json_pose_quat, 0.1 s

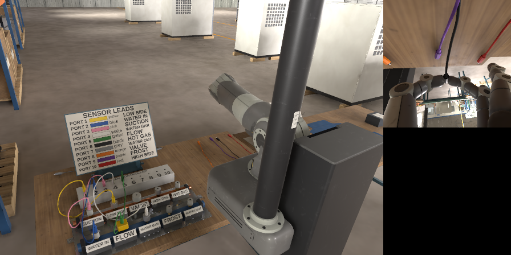R 346 -406 66, -61 -11 -79, 1 -99 13, 6, tips 0 -18 158, 30 100 174, 0 11 161, -30 95 176. Base. Camera -364 541 898, 76 -47 -45, -51 -86 3
{"arm": {"position": [0.346, -0.406, 0.066], "rotation": [0.063, 0.945, -0.016, -0.321], "gripper": 0.006, "thumb": [0.000, -0.018, 0.158], "index": [0.030, 0.100, 0.174], "middle": [0.000, 0.011, 0.161], "ring": [-0.030, 0.095, 0.176]}, "base": [0.000, 0.000, 0.000]}

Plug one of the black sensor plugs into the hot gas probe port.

{"arm": {"position": [0.356, -0.384, 0.098], "rotation": [0.074, 0.947, 0.038, -0.311], "gripper": 0.000, "thumb": [0.000, -0.009, 0.153], "index": [0.030, 0.099, 0.175], "middle": [0.000, -0.004, 0.152]}}
